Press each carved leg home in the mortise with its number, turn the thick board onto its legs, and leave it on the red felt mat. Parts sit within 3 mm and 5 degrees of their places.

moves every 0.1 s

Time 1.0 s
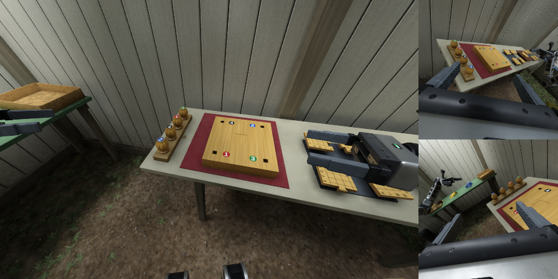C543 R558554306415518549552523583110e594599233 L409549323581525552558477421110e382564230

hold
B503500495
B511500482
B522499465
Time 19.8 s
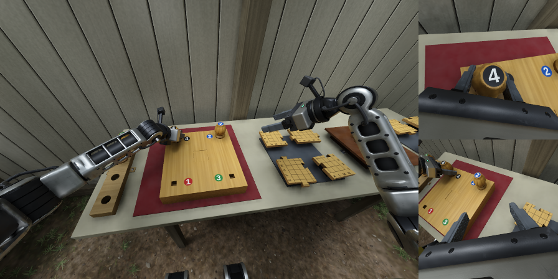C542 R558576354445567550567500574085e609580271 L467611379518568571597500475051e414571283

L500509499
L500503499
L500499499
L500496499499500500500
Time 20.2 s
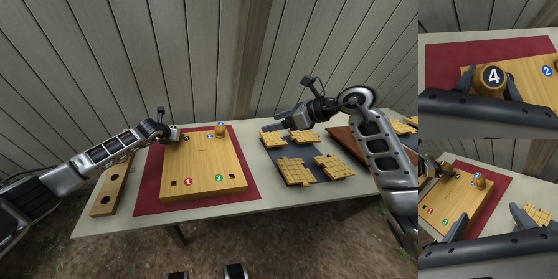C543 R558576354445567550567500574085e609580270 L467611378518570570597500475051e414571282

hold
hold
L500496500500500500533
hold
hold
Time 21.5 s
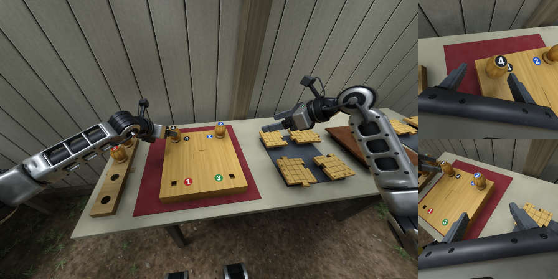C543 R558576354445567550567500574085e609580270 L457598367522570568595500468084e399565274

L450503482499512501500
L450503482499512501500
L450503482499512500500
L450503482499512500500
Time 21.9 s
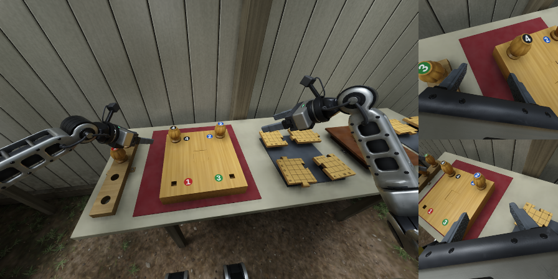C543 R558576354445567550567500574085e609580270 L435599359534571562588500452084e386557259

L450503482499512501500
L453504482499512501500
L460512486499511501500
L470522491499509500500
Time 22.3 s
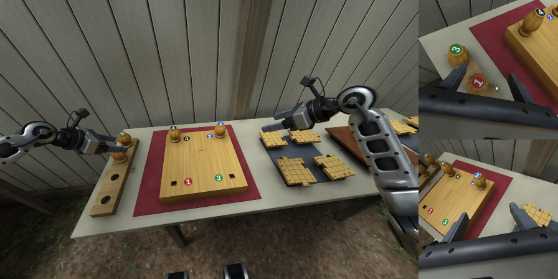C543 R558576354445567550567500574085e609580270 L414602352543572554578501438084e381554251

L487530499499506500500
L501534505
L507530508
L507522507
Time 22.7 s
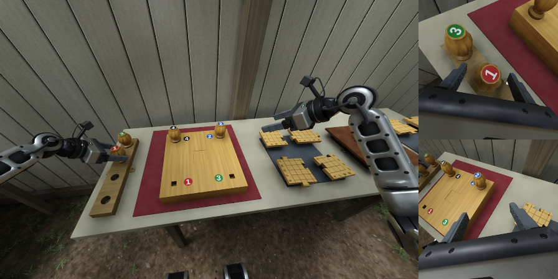C543 R558576354445567550567500574085e609580270 L412615353546573551575500434084e385560254

L504512504
hold
hold
L500500500
L500500500500500500460
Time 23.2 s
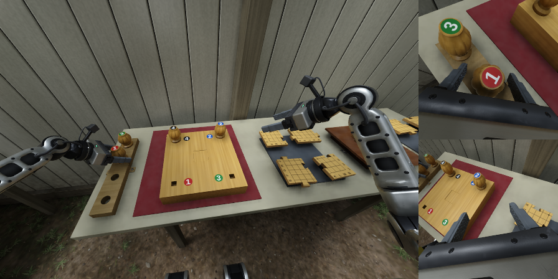C543 R558576354445567550567500574085e609580270 L413618354545573551575500434084e386562255

L500500500500500500460
L500500500500500500460
L500500500500500500460
L500498500500500500490
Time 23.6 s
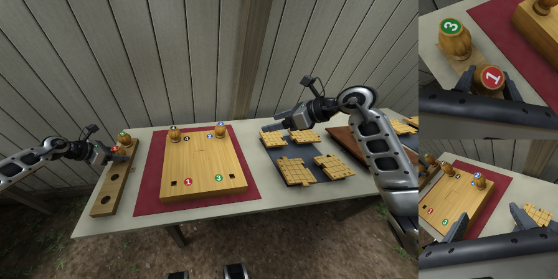C543 R558576354445567550567500574085e609580270 L413618354546573551575500434052e386562255

L500488500500500500490
L500474500501500500490
L502461500
L506455498500501500500
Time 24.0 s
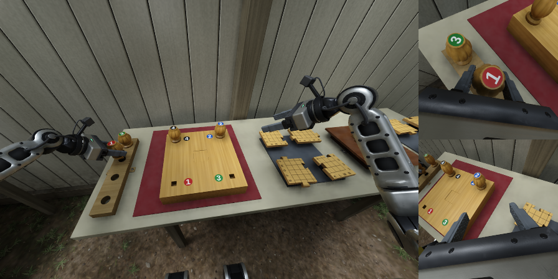C543 R558576354445567550567500574085e609580270 L414608354545572552575501434052e384557254

L520464489499503500500
L536478480500505500500e493487491
L545490476500507500500e495491492
L547497474500508500500
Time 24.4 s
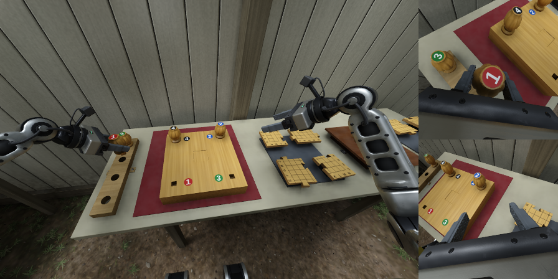C543 R558576354445567550567500574085e609580270 L427597347548573549570501429052e381552251

L548500474500508499500
L549500474500507499500
L549500474499507500500
L549500473499508500500
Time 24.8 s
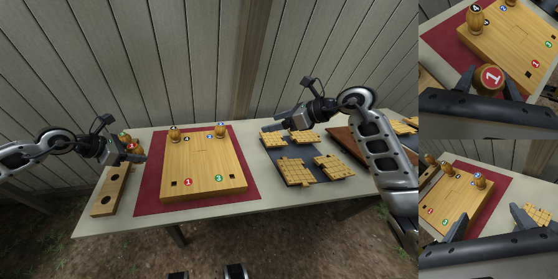C543 R558576354445567550567500574085e609580270 L448597335554573543562500422052e381553250

L548499473500508500500
L548500474500508499500
L548500474500507499500
L545503475500507500500
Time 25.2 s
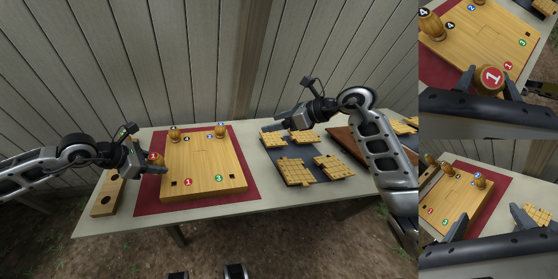C543 R558576354445567550567500574085e609580270 L469597323559572536553500415052e384557255

L532510483500505500500
L517517491
L506513496500501500500
L501504499500501500500
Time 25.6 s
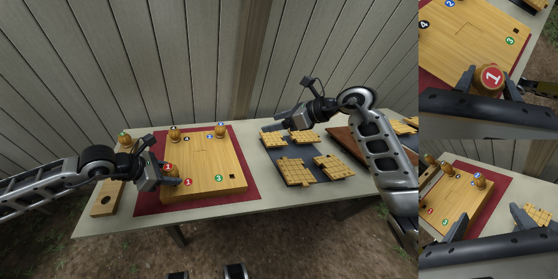C543 R558576354445567550567500574085e609580270 L478602318560573534549500413052e387562257

hold
hold
L499504501
L499508501
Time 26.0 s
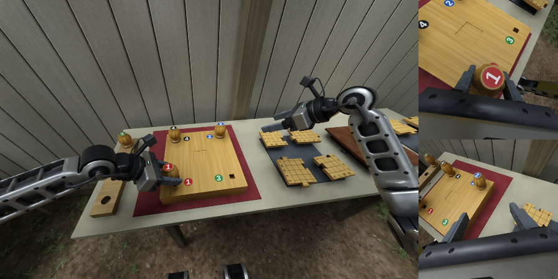C543 R558576354445567550567500574085e609580270 L478603318560573533548500412052e387562257

L500510500
L500511500
L500512500e501501501
L500513500
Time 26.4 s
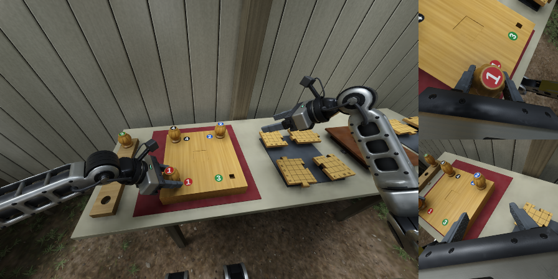C543 R558576354445567550567500574085e609580270 L478608318560573533548500412052e388564257

L500514500
L500513500
L499511500
hold
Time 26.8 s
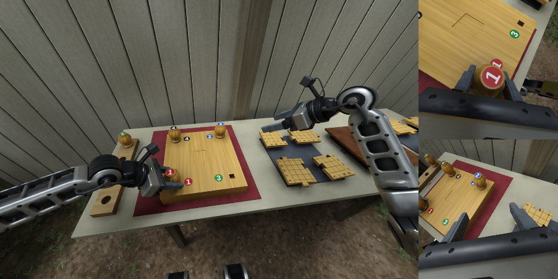C542 R558576354445567550567500574085e609580271 L478610319561571534548501412052e388564257

L499511499
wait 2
L499506499
L499502499
L499499500
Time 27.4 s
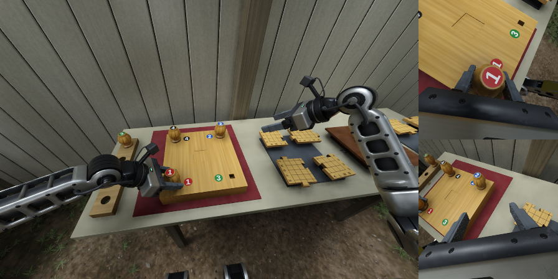C543 R558576354445567550567500574085e609580270 L478610318561572534548500412052e388564256

L500497500
L500496500
R500500500
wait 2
L500496500499500500533
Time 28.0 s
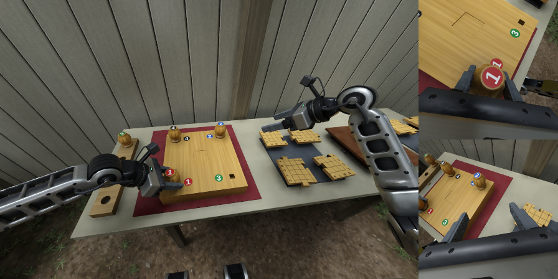C543 R558576354445567550567500574085e609580270 L478610318560573533548500412052e388564257

hold
hold
hold
L497495498
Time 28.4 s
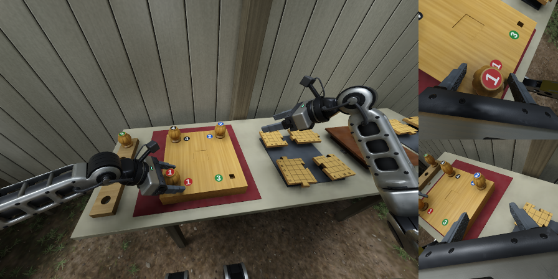C543 R558576354445567550567500574085e609580270 L478608319560573533548500412085e388564257

L493482496
L486470497500499500500
L477464500500497500500
L468472509501494500500
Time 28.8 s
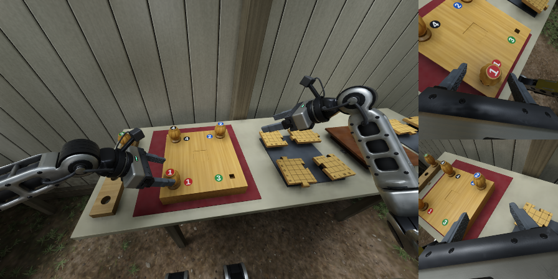C543 R558576354445567550567500574085e609580270 L470595318559573535551500414085e383557254

L460489520501492499500
L455502529501490499500
L454507532501488499500
L454508532501488499500
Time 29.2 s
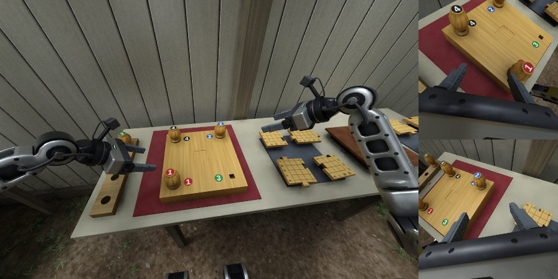C543 R558576354445567550567500574085e609580270 L451596331554571545564500423085e380552248

L453508531501488499500
L453508531501488499500
L454507531501488500500
L454507531501489500500
